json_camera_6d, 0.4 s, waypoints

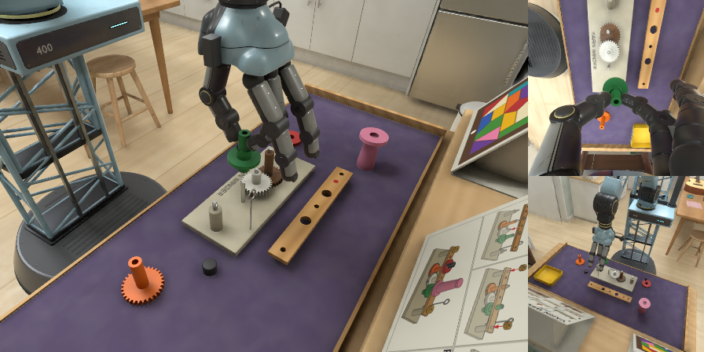R -29 -63 496, -3 76 65, 83 38 -41, 12, tips 0 -19 175, 30 95 176, 0 17 177, -30 95 177. Camera 1277, 4 -76 -65
{"arm": {"position": [-0.029, -0.063, 0.496], "rotation": [0.560, -0.524, 0.641, 0.828, 0.382, -0.410], "gripper": 0.012, "thumb": [0.000, -0.019, 0.175], "index": [0.030, 0.095, 0.176], "middle": [0.000, 0.017, 0.177], "ring": [-0.030, 0.095, 0.177]}}

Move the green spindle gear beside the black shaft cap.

{"arm": {"position": [-0.020, 0.005, 0.439], "rotation": [0.559, -0.522, 0.644, 0.829, 0.370, -0.420], "gripper": 0.000, "thumb": [0.000, -0.008, 0.171], "index": [0.030, 0.095, 0.176], "middle": [0.000, 0.000, 0.171], "ring": [-0.030, 0.095, 0.176]}}
